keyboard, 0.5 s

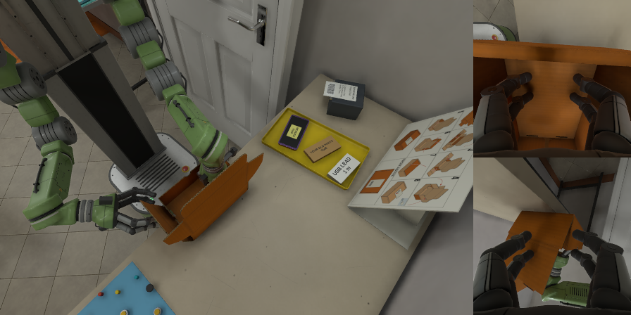R -279 709 236, 90 42 14, -27 26 92, 64, tips 18 -40 147, 18 40 147, -18 40 147, -18 -41 147. L -91 761 328, -2 100 -1, 73 1 -69, 65, tips 18 41 147, 18 -40 146, -18 -40 147, -18 39 147. Base. Camera 1578, -4 87 50, 100 4 0

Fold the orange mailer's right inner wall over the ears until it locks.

R> d26 r11 w24 k9 e5 j11 L> x15 ring 0 1 0
